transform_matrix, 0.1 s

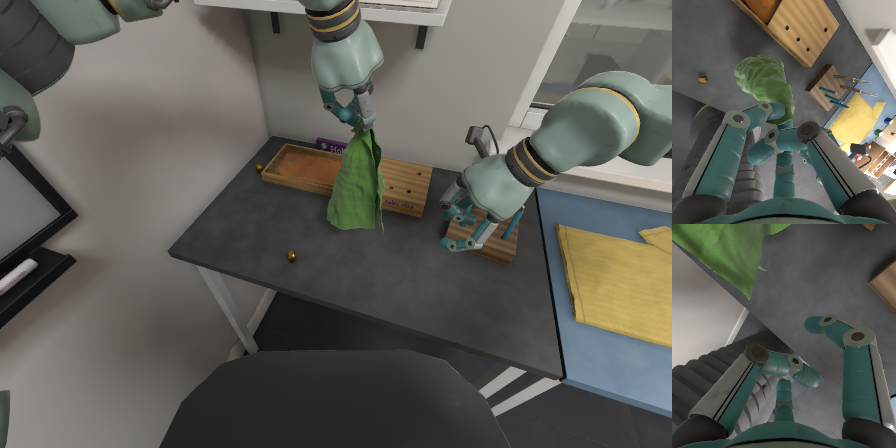R 446 -184 195, 20 42 -88, -23 -86 -46, 48, tips 0 28 102, 30 17 147, -30 17 147. L 552 -49 325, 27 -27 -93, 69 -61 38, 14, tips 0 -28 103, 8 -3 146, -8 -3 146. Base. Head -1 47. Camera 105 -3 565, 68 -1 -74, -1 -100 0
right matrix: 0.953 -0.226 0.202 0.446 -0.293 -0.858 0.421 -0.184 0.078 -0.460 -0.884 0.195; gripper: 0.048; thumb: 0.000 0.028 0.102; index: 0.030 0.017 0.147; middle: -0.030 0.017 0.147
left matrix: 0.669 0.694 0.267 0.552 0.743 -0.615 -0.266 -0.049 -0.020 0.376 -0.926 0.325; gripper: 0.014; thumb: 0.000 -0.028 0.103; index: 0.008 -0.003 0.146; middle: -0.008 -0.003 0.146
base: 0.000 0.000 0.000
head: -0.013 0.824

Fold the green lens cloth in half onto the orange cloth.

right matrix: 0.941 -0.246 0.233 0.449 -0.333 -0.802 0.497 -0.190 0.064 -0.545 -0.836 0.189; index: 0.029 0.017 0.147; middle: -0.030 0.018 0.147
left matrix: 0.462 0.826 0.324 0.552 0.887 -0.422 -0.189 -0.049 -0.020 0.375 -0.927 0.326; gripper: 0.000; thumb: 0.000 -0.028 0.101; index: 0.003 -0.003 0.144; middle: -0.003 -0.002 0.144
